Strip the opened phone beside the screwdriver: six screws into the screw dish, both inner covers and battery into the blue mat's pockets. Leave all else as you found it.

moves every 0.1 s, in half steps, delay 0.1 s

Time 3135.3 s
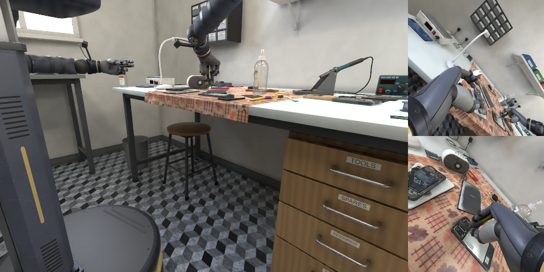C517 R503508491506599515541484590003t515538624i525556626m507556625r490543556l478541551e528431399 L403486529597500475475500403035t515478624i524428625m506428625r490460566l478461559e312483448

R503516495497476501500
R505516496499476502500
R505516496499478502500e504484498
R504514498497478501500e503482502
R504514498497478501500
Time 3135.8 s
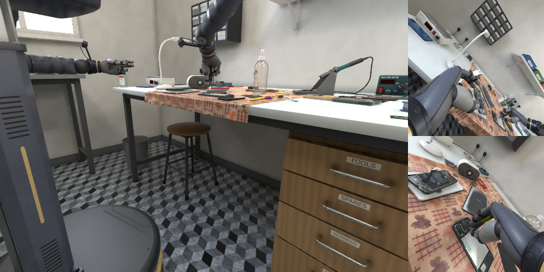C517 R503508491502599516520483597003t515538624i525556626m507556625r490543556l478541551e529427396 L403486529597500475475500403035t515478624i524428625m506428625r490460566l478461559e312483448

R504512498497480501500
R504512498497484501500
R503510499497490501500
R502510497497494501500
Rt502512496i497489496
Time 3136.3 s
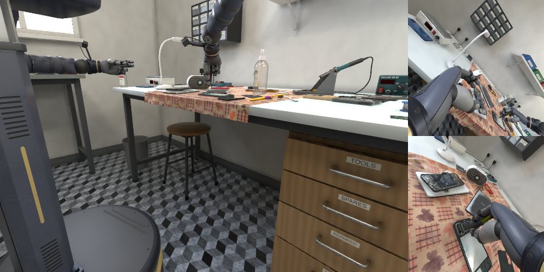C517 R503508491500599516506484599003t515538624i525556626m507556625r490543556l478541551e530423396 L403486529597500475475500403035t515478624i524428625m506428625r490460566l478461559e312483448

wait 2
R501508498t501506498i498494498m500498499
Rt499500500i500500499m500499500
R501506498t500498500i500501500m500502500
R501506498500504500500t500497500i500503500m500503500
R500506500500520500500t500497500i500503500m500504500
R498506499498538499500t500493500i500509499m500509500r500499502l500499501
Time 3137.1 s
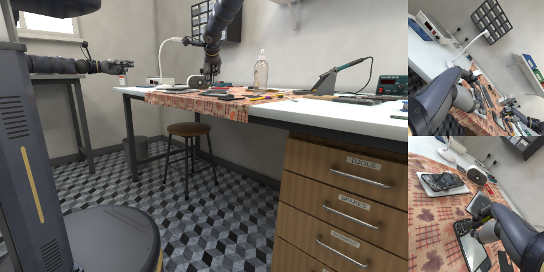C517 R503508491500599516506484599007t515536624i525558626m506557625r490543556l478541551e530422396 L403486529597500475475500403035t515478624i524428625m506428625r490460566l478461559e312483448

R497506498498556499500i499507499r500500504l501498505e490538515
R497506501500572500500i499505500m500505500r500499504l500499504
R496506502500578500500r500497504l500499503e479544551
R494506501500580500500t500499500r500497504l500500502
R496506502500580500500t500499501r500499504e467540574
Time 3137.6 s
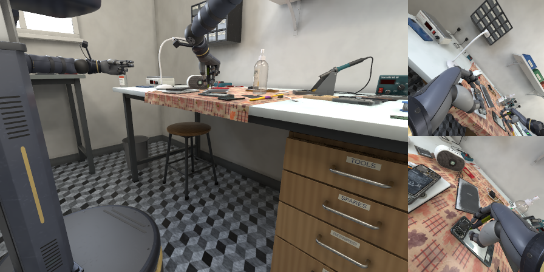C517 R503508491508599513557485581022t515529624i524566625m506566625r490542561l478540555e527432402 L403486529597500475475500403035t515478624i524428625m506428625r490460566l478461559e312483448

R498506503498580499500r500501503l501500502
R498506503498580499500r500500502
R496506502499578502500r500500502l500500502e451536568
R498506503497564501500l500500502
R498506503498548499500
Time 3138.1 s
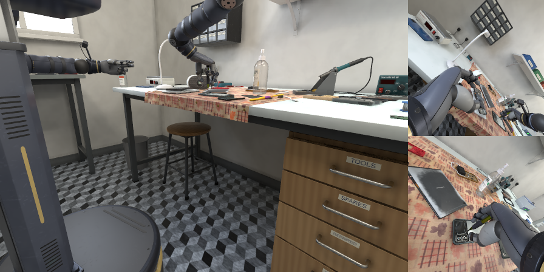C517 R502508492514599505597485521023t515528625i524566626m507566625r490540565l479539558e516443420 L403486529597500475475500403035t515478624i524428625m506428625r490460566l478461559e312483448

R499506502500528500500
hold
hold
hold
hold
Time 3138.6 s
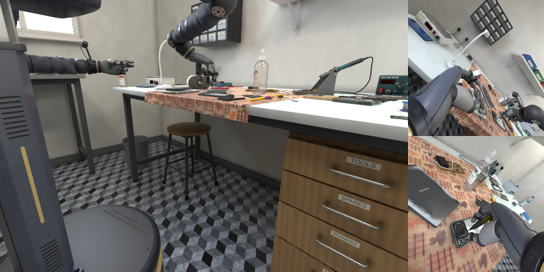C517 R502508492515599501599485498023t515528625i524566626m507566625r490540566l479539559e512445426 L403486529597500475475500403035t515478624i524428625m506428625r490460566l478461559e312483448

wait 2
Rt500506500i500494500m500496501
R499506497
Rt500506500i500494500m500495500
Rt500506500i500494500m500494500
Ri500495500m500494500
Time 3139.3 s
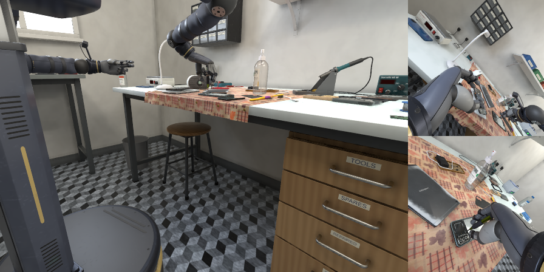C517 R502508492515599501599485498012t515534625i524560626m506561626r490540566l479539559e512445426 L403486529597500475475500403035t515478624i524428625m506428625r490460566l478461559e312483448

Rt501505498i499497499m500497499r500500499
Rt501509496i498495497m499497497r500500497l500500498
Rt501510496l501500497
Rt501511496i499494498m500496498r500500497
Rt502515495i499491497m500495498r500500497l501501498
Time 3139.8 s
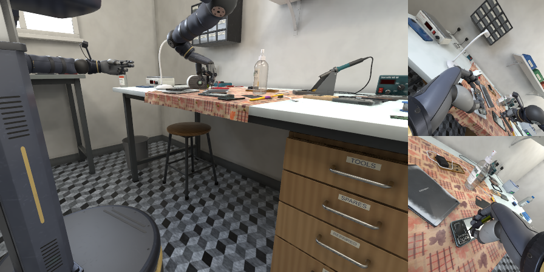C517 R502508492515599501599485498005t515538624i524558625m506557624r490540563l479539557e512445426 L403486529597500475475500403035t515478624i524428625m506428625r490460566l478461559e312483448

R501506498t502515494r500500497l500500498
R501510498t502516494i498490497m500494498r500500497l500500498
R501512498r500500497l500500498
R501514498l500501498
Rr500501497l500501498
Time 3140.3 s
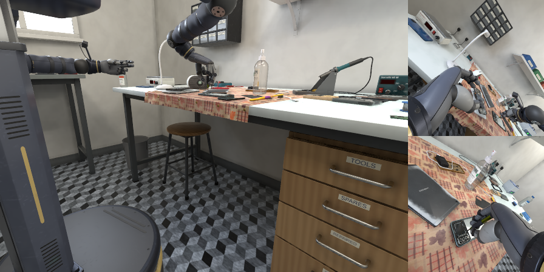C517 R502508492515599501599485498003t515539624i524557626m506556624r491540559l479540554e512446426 L403486529597500475475500403035t515478624i524428625m506428625r490460566l478461559e312483448

R502516497497496501500
R502516497497490501500
R500514496499486502500r499501499l500501499
R500516496499482502500
R502516497499478502500
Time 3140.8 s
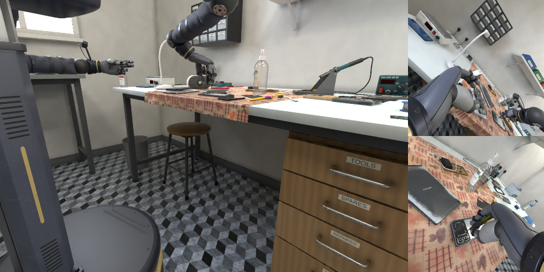C517 R502508492515599503599484506003t515539624i524558626m506556624r490541557l478541552e513445424 L403486529597500475475500403035t515478624i524428625m506428625r490460566l478461559e312483448

R503514495497478501500m499495498r500502499
R503516495497476501500e515488484
R502516497499476502500
R503514495499476502500
R503514495497476501500
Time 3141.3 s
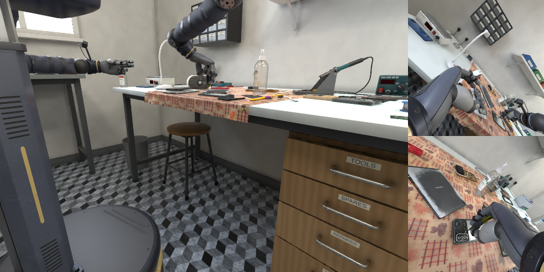C517 R502508491515599506595484527003t515539623i524557626m505555624r490543556l478542551e517442420 L403486529597500475475500403035t515478624i524428625m506428625r490460566l478461559e312483448

R503516495497476501500
R502516497497476501500i497490496m500497498
R503514495499476502500
R503514495499476502500
R503516495497476501500
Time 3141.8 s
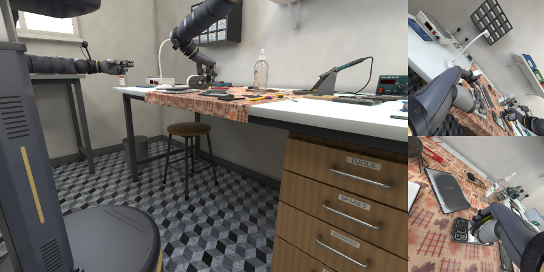C517 R502508491513599509586484548003t515539623i524558626m505555624r490543556l478542551e521440414 L403486529597500475475500403035t515478624i524428625m506428625r490460566l478461559e312483448

R503516495497476501500e511486483
R503514495497476501500e512484482
R503514495497476501500
R503516495499478502500
R503516495499478502500
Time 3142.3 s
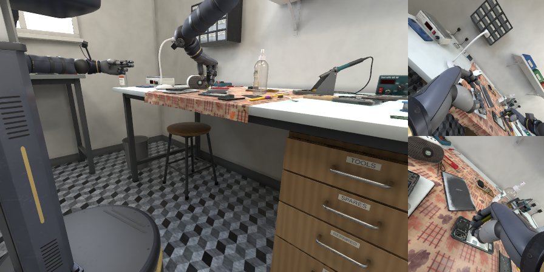C517 R502508491511599512573484566003t515539623i523558626m505555624r490543556l478542551e524436408 L403486529597500475475500403035t515478624i524428625m506428625r490460566l478461559e312483448

R503514495497476501500
R505514496497476501500
R504516498497476501500t501515494i498488495m501497499
R505514496497476501500
R505514496499476502500
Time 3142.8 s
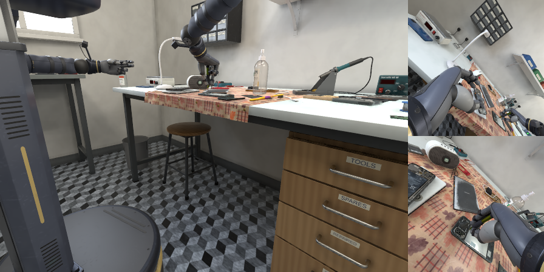C517 R503508491508599514557484581003t514539623i524558625m506556624r490543556l478542551e526433403 L403486529597500475475500403035t515478624i524428625m506428625r490460566l478461559e312483448

R504516498499476502500
R502516497497476501500e505488489
R502514497497476501500e505484492
R504516498497476501500
R504516498499476502500
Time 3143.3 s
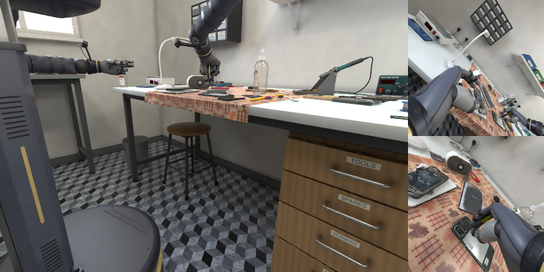C517 R503508491505599515537484592003t513539623i524557625m506556624r490543556l478542551e528429398 L403486529597500475475500403035t515478624i524428625m506428625r490460566l478461559e312483448

R505514496499478502500
R504514498497478501500
R504514498497476501500
R504512498498478499500t503515495
R503512499500480500500
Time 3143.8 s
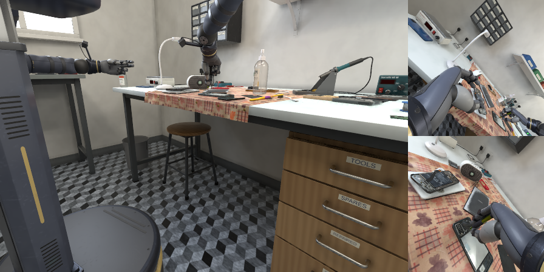C517 R503508491502599516516484598003t513539623i524557625m506556624r490543556l478542551e529425396 L403486529597500475475500403035t515478624i524428625m506428625r490460566l478461559e312483448

R503510499499484502500
R504510498497490501500
hold
R501510498500498500500
hold
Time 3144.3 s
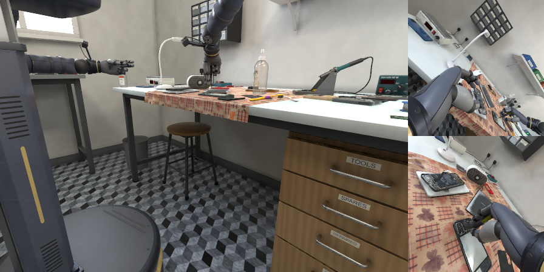C517 R503508491500599516505484599003t514539624i524557625m506556624r490543556l478542551e530423396 L403486529597500475475500403035t515478624i524428625m506428625r490460566l478461559e312483448

Rt504515494
R503510499497500501500
hold
hold
R501510498
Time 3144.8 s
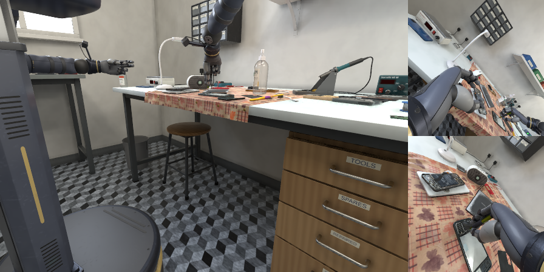C517 R503508491500599515505485599003t514539623i524557625m506556624r490543556l478542551e530422396 L403486529597500475475500403035t515478624i524428625m506428625r490460566l478461559e312483448

R501508498t502508497i499494498m500498499
R500506500t500499500i500499500m500499500
Rt500498500i500501500m500501500
R500506500t500497500i500503500m500503500
R500506500500510500500t500497500i500504500m500505500
R500504500500528500500t501493500i500507500m500508500r500499502l500499501
R498506499499548502500t501493500i499505500r500496504l500500503e493534507
R496506500499566502500r500499505l501498505
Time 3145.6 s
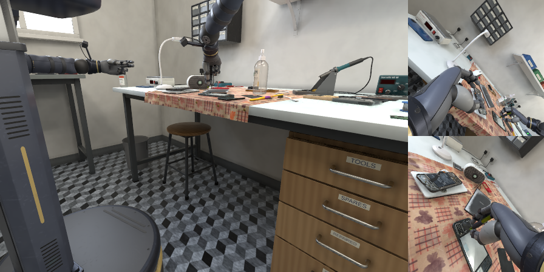C517 R503508491502599515514484598013t514534624i525562625m506562625r490543556l478542551e529425396 L403486529597500475475500403035t515478624i524428625m506428625r490460566l478461559e312483448

R496506500500576500500t501497501r500499503l500499503e482544543
R496506502500580500500r500501504l501498504
R496506502498580499500e470538573
R496506502498580499500r500501503l501499503
R498506503498580499500r500500502
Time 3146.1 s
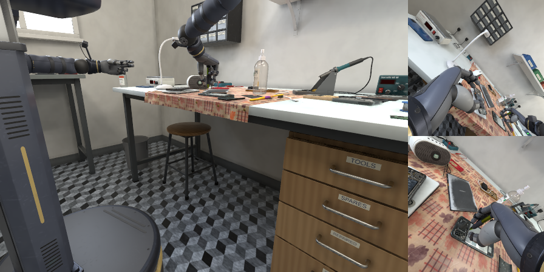C517 R503508491510599511574485566023t515528625i524565625m506566625r490541563l479539557e524435408 L403486529597500475475500403035t515478624i524428625m506428625r490460566l478461559e312483448

R498506503498580499500l500500502e453536572
R496506502498572499500r500499501l500500501
R498506503498556499500r500499501
R499506502500538500500r500499501
hold
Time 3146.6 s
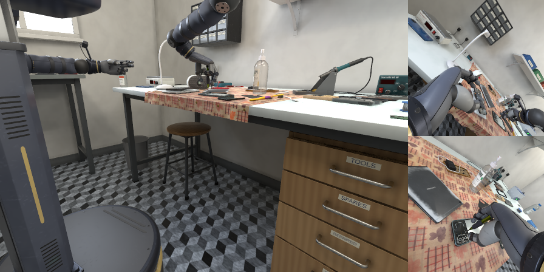C517 R502508492515599502599485506023t515528625i524565625m506566625r490541565l479539560e513444424 L403486529597500476476500403035t515478624i524428625m506428625r490460566l478461559e312483448

hold
hold
hold
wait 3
Rt500506500i500495500m500496501
hold
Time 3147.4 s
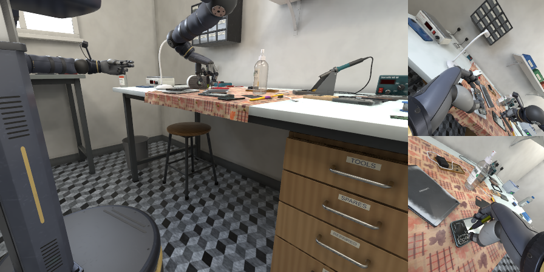C517 R502508492516599501599484498022t515528625i524565625m506566625r490540566l479539560e512445426 L403486529597500475475500403035t515478624i524428625m506428625r490460566l478461559e312483448

Rt500506500i500495500m500495500
Rt500506500i500495500m500494500
Ri500495500m500494500
Rt500502499i500499499m500499499
Rt500507497i499497498m500498498r500500499l500500499
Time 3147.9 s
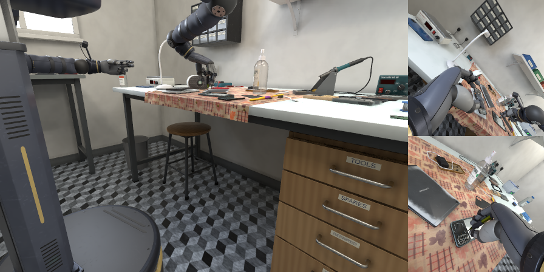C517 R502508492516599501599484498007t515536625i524559625m506558625r490540566l479539560e512445426 L403486529597500475475500403035t515478624i524428625m506428625r490460566l478461559e312483448

Rt501513495i498494498m499496497r500500497l501500497
Rt502517494i498492497m499493497
Ri498492497r500500497l501501497
Rt502516494i499490497r500500497l501500497
hold
Rr500500497l500500498
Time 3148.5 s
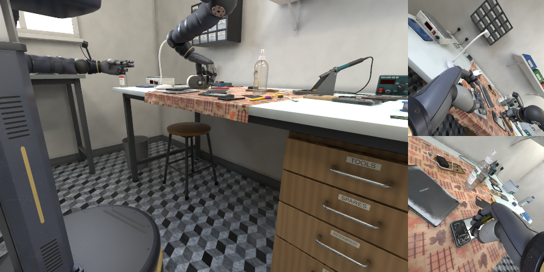C517 R502508492516599501599484499003t515539624i524558625m506556624r490540561l480539555e512445426 L403486529597500475475500403035t515478624i524428625m506428625r490460566l478461559e312483448

R501510498r500500497l500500498
R501512498
R501514498t502516494r500501498l500501498
hold
R502514497497496501500
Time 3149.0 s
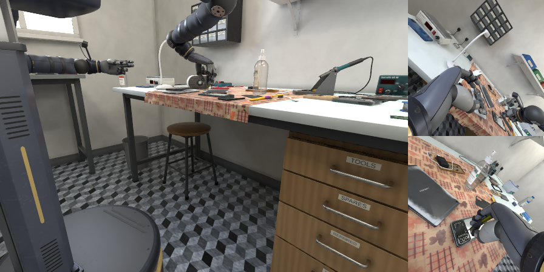C517 R502508492516599502599484498003t515539624i525557625m505555624r491540558l479540552e512445426 L403486529597500475475500403035t515478624i524428625m506428625r490460566l478461559e312483448

R502514497497492501500i497491496r499501499l500501499
R502514497499486502500
R503514495499482502500
R503514495499480502500i498490496m500497499r500502499l500501500
R503514495497478501500
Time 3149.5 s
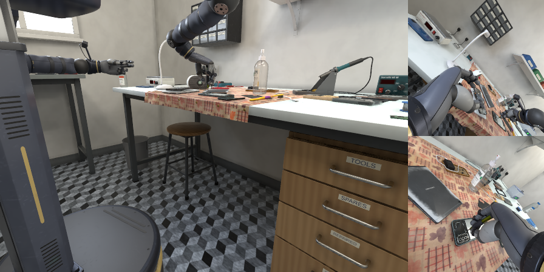C517 R502508492515599503598484510002t515539624i524558625m505555624r490541557l478541551e513445424 L403486529597500475475500403035t515478624i524428625m506428625r490460566l478461559e312483448

R503514495497476501500
R503514495499476502500e516486482
R503514495499476502500
R503514495497476501500
R503514495497476501500
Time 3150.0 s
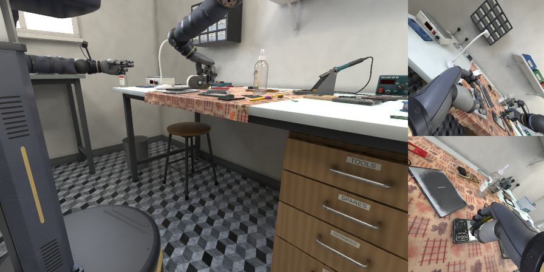C517 R502508491514599507594484532002t515539624i524558625m505555624r490543556l478542551e518441419 L403486529597500475475500403035t515478624i524428625m506428625r490460566l478461559e312483448

R503514495497476501500
R503514495497476501500
R503514495499476502500
R503514495499476502500
R503514495497476501500
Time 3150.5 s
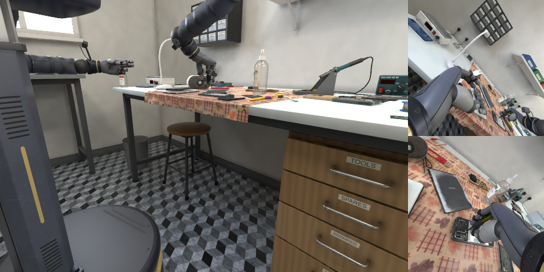C517 R502508491512599510584484552002t515539624i524558625m505555624r490543556l478542551e521439413 L403486529597500475475500403035t515478624i524428625m506428625r490460566l478461559e312483448

R502514497497476501500i497489496m501498499
R505514496497476501500e510488480
R505514496499476502500e510486480
R503514495499476502500
R503514495498476499500
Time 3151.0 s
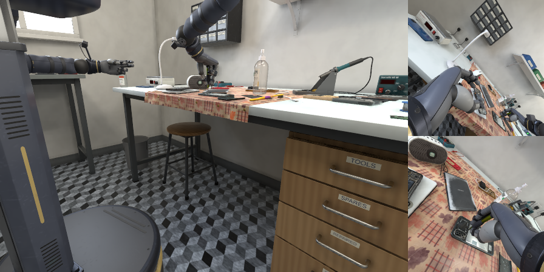C517 R502508491510599512570484569003t515539624i523558625m506556624r490543556l478542551e524435407 L403486529597500475475500403035t515478624i524428625m506428625r490460566l478461559e312483448

R504514498498476499500
R504514498497476501500
R505514496499478502500
R504514498499478502500
R504514498497476501500
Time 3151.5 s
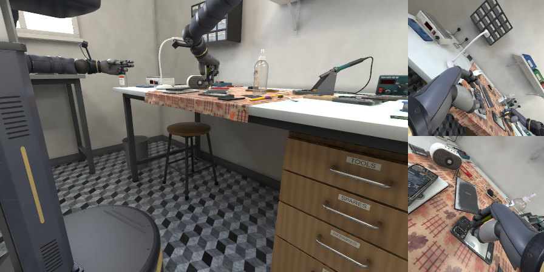C517 R503508491508599514553484583003t515539624i523558625m506556624r490543556l478542551e527432401 L403486529597500475475500403035t515478624i524428625m506428625r490460566l478461559e312483448

R504514498497476501500
R504514498499476502500e505488489
R504514498499476502500e505488489
R504514498497476501500e504490491
R504514498498476499500e504490491
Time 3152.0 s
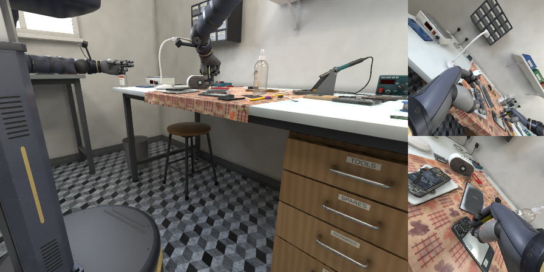C517 R503508491504599515533484593003t515539624i523558625m506556624r490543556l478542551e528428397 L403486529597500475475500403035t515478624i524428625m506428625r490460566l478461559e312483448

R504514498500476500500i498487495m500498500e502490497
R504514498499476502500e503488495
R503512499497478501500
R503510499497482501500
R503510499499486502500
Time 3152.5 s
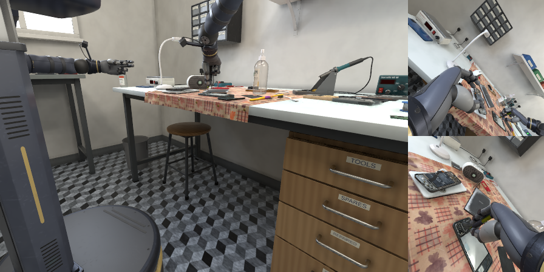C517 R503508491501599516512484598002t515539624i524558625m506556625r490543556l478542551e529424396 L403486529597500475475500403035t515478624i524428625m506428625r490460566l478461559e312483448

R503510499499490502500
R503510499500494500500
hold
hold
hold
R502508501497500501500t501508498i498494498m500499500
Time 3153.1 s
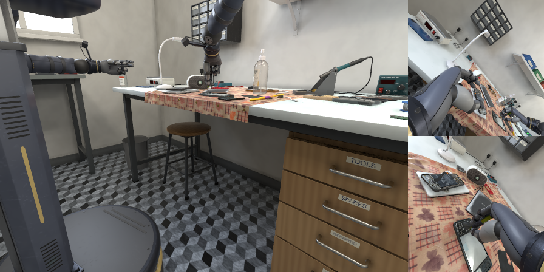C517 R503508491500599516505484599002t515539624i524557625m506556625r490543556l478542551e530422396 L403486529597500475475500403035t515478624i524428625m506428625r490460566l478461559e312483448

R502506501t500501500i500500501m500499500
R500506500t500499500i500502500m500502500
R500506500500502500500t500498500i500503500m500503500
R500506500500518500500t500497499i500504499m500505500
R498504499500538500500t500492499i500507499m500508500r500499502l500499501
